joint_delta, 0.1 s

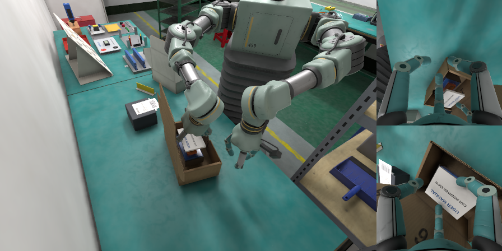R joints 93 14 -107 56 -126 134 135, 546 -185 123, -38 -27 -89, 71 53 -46, 77, tips 0 -44 147, 41 22 147, -42 23 147. L joints 100 0 -116 53 -93 91 23, 614 7 129, 0 0 -100, 100 4 0, 40, tips 0 28 147, 24 -14 147, -24 -14 146. Torso joints 332. Base. Camera 1010 -50 655, -66 -20 -72, -32 95 3

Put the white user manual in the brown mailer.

R461488506462493463504485t500500499i479497496m522496496 L500501500501500500501500t500500500i500500500m500500500 B500500500
